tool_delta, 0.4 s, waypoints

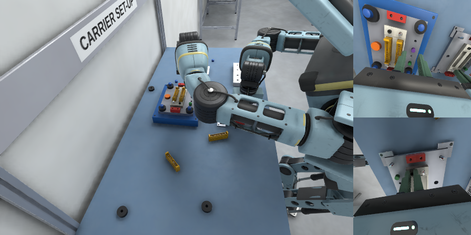R 236 625 620, 0 100 0, -99 0 11, 9. L 17 551 740, 0 100 0, 98 0 -20, 30. Base. Camera 670, -6 71 70, 100 9 0

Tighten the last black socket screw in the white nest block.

R500500501500500502515 L500500500 B500500500
